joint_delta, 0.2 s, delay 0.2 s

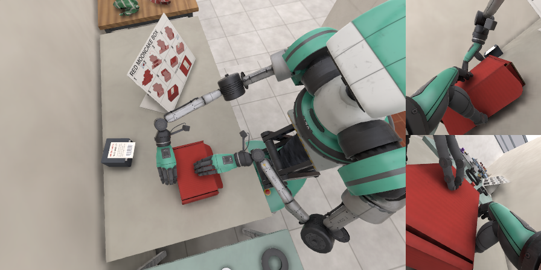R joints 66 11 -42 44 92 -70 -88, 635 -16 837, 18 30 -94, -8 96 29, 85, tips 14 -3 124, 20 97 125, 4 97 125, -12 98 122, -28 97 106. L joints 31 28 -66 120 -33 -73 71, 476 -1 845, 57 -4 -82, -82 8 -57, 96, tips 16 12 122, 21 -106 124, 4 -106 125, -13 -107 121, -28 -104 102. Torso joints 231. Base. Camera 518 201 1639, -7 -40 -91, -97 23 -3

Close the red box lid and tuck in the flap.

R495504499513499501508501t502500501i502500501m500500500r500500500l500500500 L543491530531561468450492t501496501i500500500m501500500r500500500l500500500 B500500500
